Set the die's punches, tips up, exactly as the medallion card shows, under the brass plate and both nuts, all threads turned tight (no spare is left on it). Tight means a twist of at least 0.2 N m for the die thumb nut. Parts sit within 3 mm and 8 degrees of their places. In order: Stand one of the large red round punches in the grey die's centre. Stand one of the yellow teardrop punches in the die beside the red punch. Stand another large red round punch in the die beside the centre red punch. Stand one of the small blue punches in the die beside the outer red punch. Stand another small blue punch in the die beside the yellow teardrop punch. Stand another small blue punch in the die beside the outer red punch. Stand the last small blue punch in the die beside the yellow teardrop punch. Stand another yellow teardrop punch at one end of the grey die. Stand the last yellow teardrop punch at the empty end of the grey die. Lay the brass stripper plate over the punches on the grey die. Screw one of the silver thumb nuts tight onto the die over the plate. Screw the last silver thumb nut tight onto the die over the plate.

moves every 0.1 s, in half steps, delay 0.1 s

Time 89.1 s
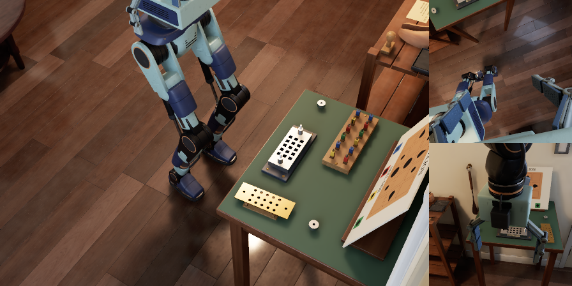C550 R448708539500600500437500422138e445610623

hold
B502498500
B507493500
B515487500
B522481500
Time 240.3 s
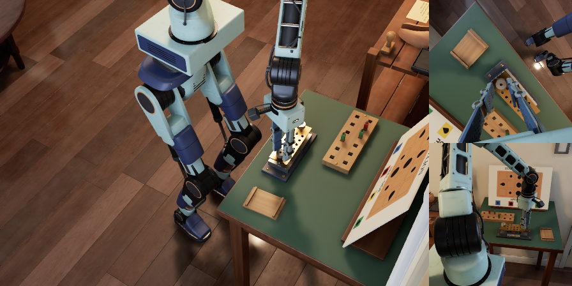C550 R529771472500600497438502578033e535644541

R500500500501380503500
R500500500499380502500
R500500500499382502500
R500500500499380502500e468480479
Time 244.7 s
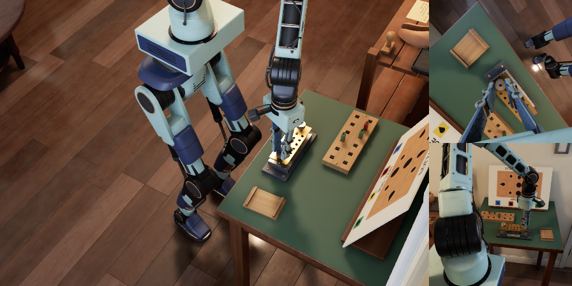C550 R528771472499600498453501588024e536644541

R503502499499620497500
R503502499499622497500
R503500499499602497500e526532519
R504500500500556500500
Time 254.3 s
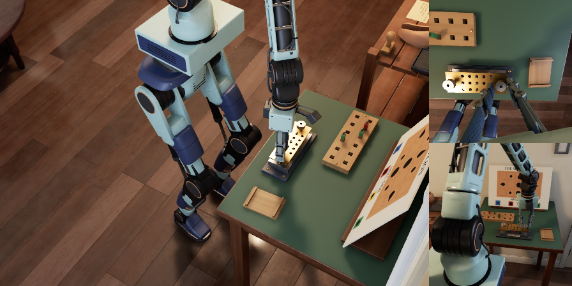C550 R529771472500600498484498401033e516632527

R499500502501382503500e470492480
R500500500501384503500
R500500500501382503500
R500500500499380502500
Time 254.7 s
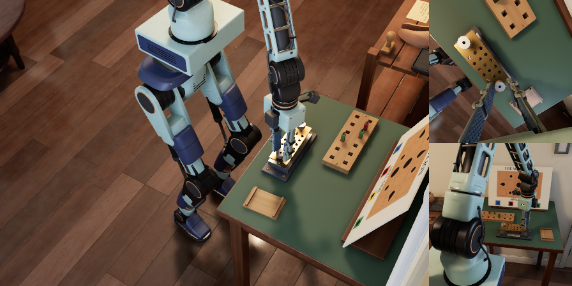C550 R529771473500600498567498426033e508630522

R500500500499380502500
R500500500500382504481
R500500500501414503500
R500500500500460500500
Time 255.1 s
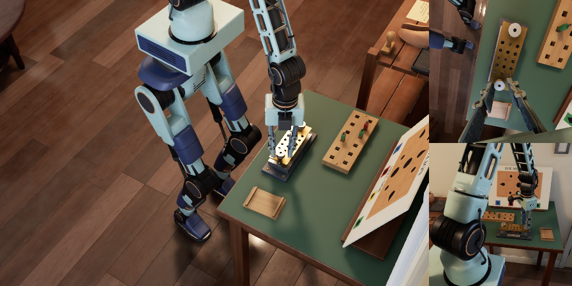C550 R529771473500600498600501508028e500629516

hold
hold
hold
hold
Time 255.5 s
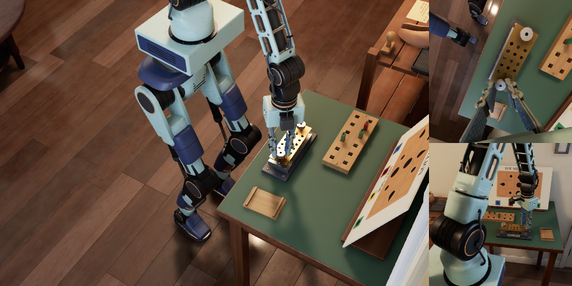C550 R529771473500600498599500513025e499629516

R505500499501534498500e517500510
R505500499499582497500
R505500499498612496500
R505500499499622495500
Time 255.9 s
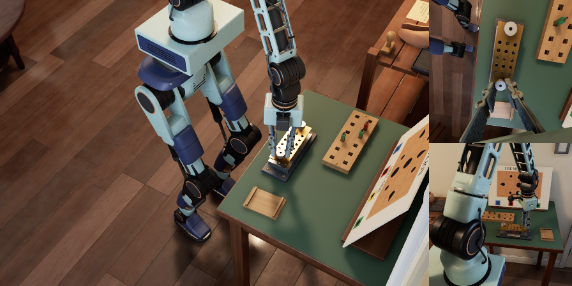C550 R529771473499600498597500475025e502629518

R505500499499622495500
R505500499499622495500e536506525
R505500499499624495500
R505500499498624496500
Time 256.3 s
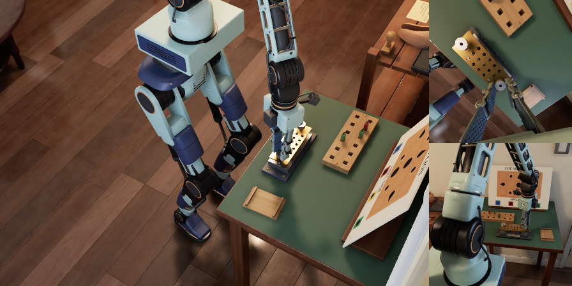C550 R528771473500600498542499409024e509630523

R505500499498624496500
R505500499498624496500
R505500499499624497500e540514527
R505500499499622497500
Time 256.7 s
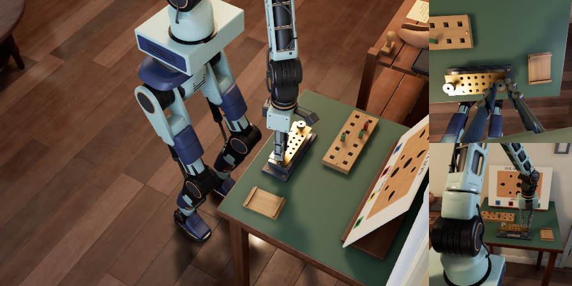C550 R528771472500600498455498411024e516632527

R505500499499608497500
R505500499499588497500e529514521
R505500499499574497500
R505500499499568497500
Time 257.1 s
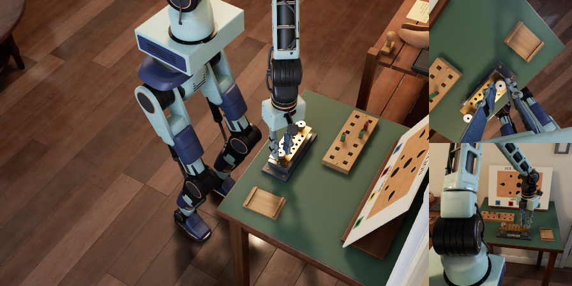C550 R528771472499600498407498463024e524635532

R504500498499568497500
R504500498498570496500e522512515
R504500500499570497500
R503500502499568497500
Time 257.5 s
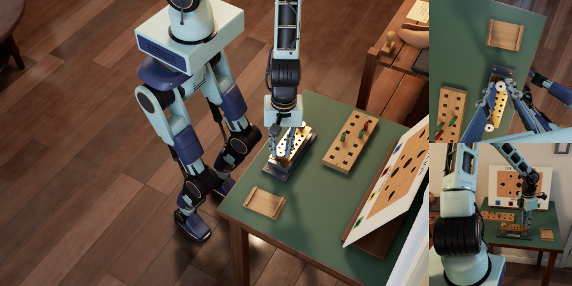C550 R528771472499600498402500517023e529639536

R505500503499568497500
R506500501499568497500e522518517
R506500501501558498500
R500500500500482500500
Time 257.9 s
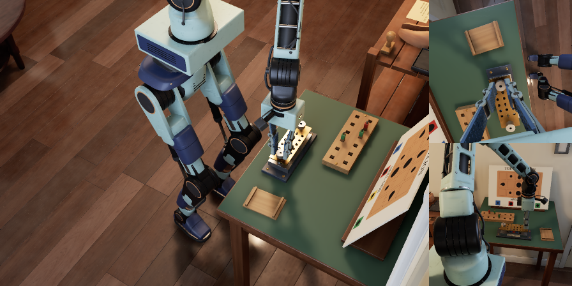C550 R528771472499600498418501558023e533642539

hold
hold
hold
hold
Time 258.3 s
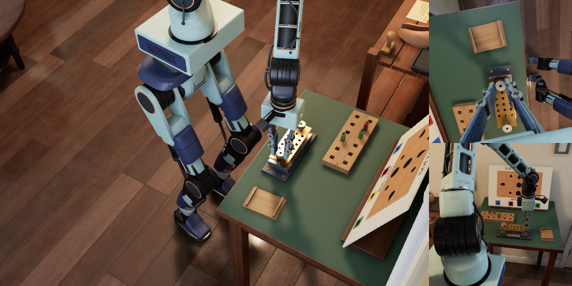C550 R528771472500600498410501544023e531640537

R500500500500498500510
hold
hold
hold
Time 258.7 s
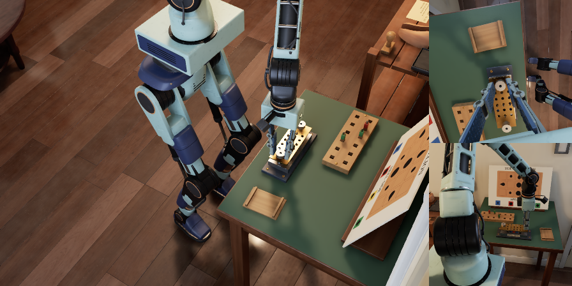C550 R528771472500600498410501543034e531640537

R501492498
R500472500
R501452503500488500500
R504438509500456500500
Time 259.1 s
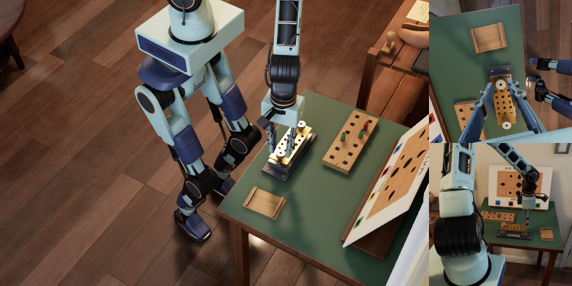C550 R528767472500600497409501542033e530639539

R508434514502428501540
R514438524502416501540
R516446528502420501540
R517454531502440501540
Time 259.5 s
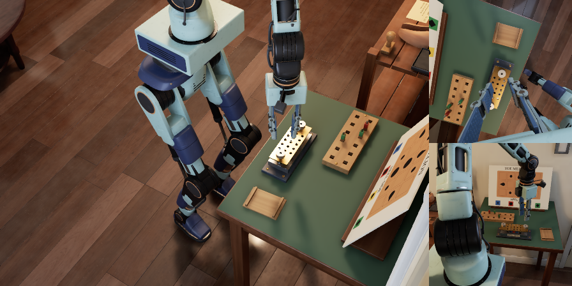C550 R530754476501600498400501490045e520628544

R516468525502462501529
R508486514502484501500
hold
hold
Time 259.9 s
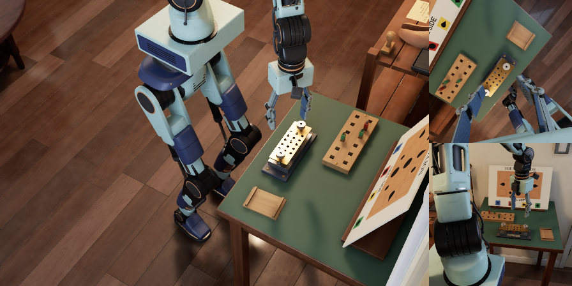C550 R533748480500600499406500467080e514623548

hold
hold
R500500500
hold
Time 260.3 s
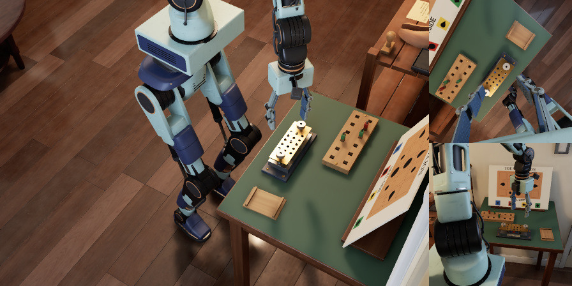C550 R533748480500600499406500467080e514623548

hold
hold
hold
hold
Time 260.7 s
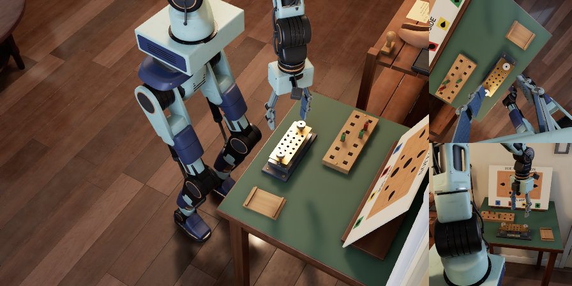C550 R533748480500600499406500467080e514623548

done
